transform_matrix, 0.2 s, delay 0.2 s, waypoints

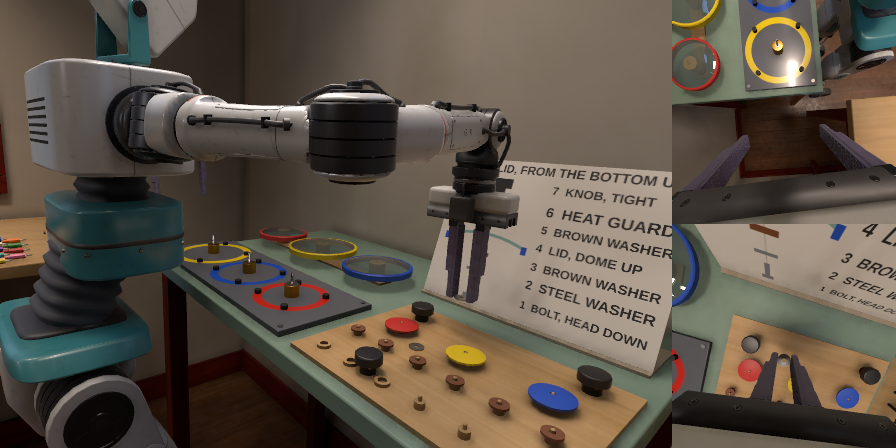R 416 -515 76, 0 0 -100, 9 -100 0, 23. L 329 377 135, 0 -17 -99, -100 0 0, 128. Base. Camera -190 -850 308, 67 71 -19, 73 -68 4
right matrix: 0.996 0.090 0.004 0.416 0.090 -0.996 0.003 -0.515 0.005 -0.002 -1.000 0.076; gripper: 0.023
left matrix: 0.003 -1.000 -0.003 0.329 -0.985 -0.003 -0.171 0.377 0.171 0.003 -0.985 0.135; gripper: 0.128
base: 0.000 0.000 0.000

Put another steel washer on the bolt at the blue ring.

right matrix: 0.996 0.090 -0.001 0.400 0.090 -0.996 0.005 -0.440 0.000 -0.005 -1.000 0.109; gripper: 0.018
left matrix: 0.001 -1.000 0.004 0.329 -0.985 -0.001 -0.171 0.377 0.171 -0.004 -0.985 0.135
